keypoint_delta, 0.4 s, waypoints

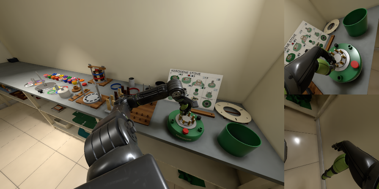R 317 927 -305, -1 97 -22, 88 12 46, 96, tips 15 -12 123, 21 106 124, 4 106 125, -13 107 122, -28 104 102. L 247 417 402, -1 100 1, -90 0 -45, 2, tips 16 -37 124, 24 -53 125, 6 -56 125, -10 -43 56, -22 -42 51. Base. Head 66 35. Camera 1437, 0 57 82, 100 0 0

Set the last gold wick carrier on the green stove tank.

R500500500t500500500i500500500r500500500 L515512491507501503499500497t501490497i498504498m501505497r500500500l501501501 B500500500
